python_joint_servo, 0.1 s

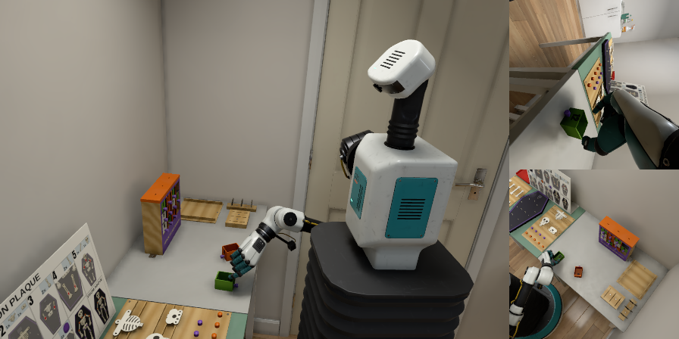R joints -22 8 133 37 -61 -92, 366 -176 69, 70 -13 -71, 18 98 0, 32, tips 15 15 124, 15 79 125, 6 43 75, -10 40 67, -22 39 60. Torso joints 395. Base. Camera 390 795 831, -7 -92 -39, -100 5 5
arm.servo_j([-0.389, 0.137, 2.316, 0.638, -1.069, -1.614])
arm.gripper.move(0.032)
arm.move_thumb(0.015, 0.015, 0.124)
arm.move_index(0.015, 0.079, 0.125)
arm.move_middle(0.006, 0.043, 0.075)
arm.move_ring(-0.010, 0.040, 0.067)
arm.move_little(-0.022, 0.039, 0.060)
torso.move(0.395)
base.move(0.000, 0.000, 0.000)

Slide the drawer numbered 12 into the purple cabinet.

arm.servo_j([-0.382, 0.133, 2.309, 0.638, -1.070, -1.617])
arm.move_middle(0.005, 0.043, 0.074)
arm.move_little(-0.021, 0.039, 0.059)
